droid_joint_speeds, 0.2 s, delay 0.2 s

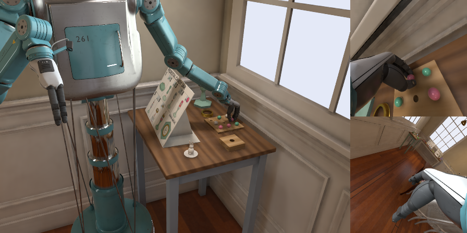R joints 32 26 -26 128 22 -109 38, 433 -189 1212, 0 0 -100, 100 0 0, 96, tips 15 -12 123, 21 106 124, 4 106 125. L joints -8 27 43 42 -12 -36 72, 94 700 818, 0 0 -100, 21 -98 0, 16, tips 15 -32 124, 21 -63 125, 4 -63 125. Torso joints 542. Base. Camera 1203 -237 1559, -79 41 -46, 46 89 1

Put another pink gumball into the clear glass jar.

[0.00, 0.00, 0.00, -0.01, 0.00, 0.00, 0.00, 0.00, 0.000, 0.000, 0.000, 0.000, 0.000, 0.000, 0.000, 0.000, 0.000, -0.37, -0.20, 0.32, 1.19, 0.15, -1.01, 0.01, 0.99, 0.000, 0.000, 0.000, 0.000, 0.000, 0.000, -0.001, 0.006, -0.002, 0.000, 0.000, 0.000, 0.00]
